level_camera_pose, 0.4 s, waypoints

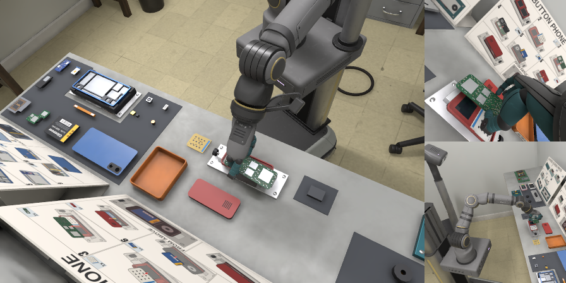R 9 559 308, 1 100 4, -52 4 -85, 24, tips 14 14 92, 14 63 92, 5 38 53. Base. Camera 626, -8 83 55, 100 9 0
R502640327501600504448504415024t500500500i500500500m500500500 B500500500

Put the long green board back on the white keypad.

R501643334502600508448508415009t501516495i503483493m500499501
